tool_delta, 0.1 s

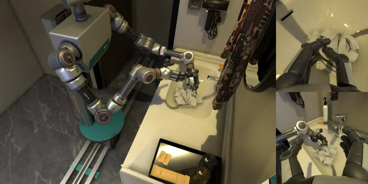R 231 762 870, 85 24 46, 48 0 -88, 105, tips 0 -63 145, 23 60 147, 0 60 147, -23 60 147. L 389 1004 939, 15 68 -71, -98 0 -21, 0, tips 0 5 143, 23 12 140, 0 -11 149, -23 6 141. Camera 1793, -1 74 67, 100 1 0

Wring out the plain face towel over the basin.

R500500500500500500501t500500500i500500500m500500500r500500500 L521502478501499499501t500479487i500500500m500523490r500503499
